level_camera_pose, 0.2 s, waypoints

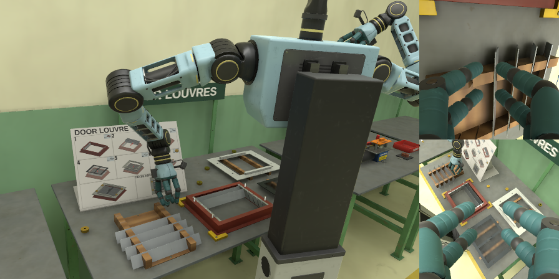R 503 69 1258, -76 65 0, 1 1 100, 30, tips 19 -23 131, 19 23 131, -19 23 131, -19 -23 131. L -88 612 985, 25 90 -35, 51 -43 -74, 13, tips 19 15 131, 19 -15 131, -19 -15 131, -19 15 131. Base. Camera 685, 3 35 94, 100 -9 0
R626517564424565500501501600030t500500500i500500500m500500500r500500500 L478653496525590465551457426013t500500500i500500500m500500500r500500500 B500500500

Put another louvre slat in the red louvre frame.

R626517565424565500501501600030i500501501m500501501r500499501 L465654486531584456548446431013
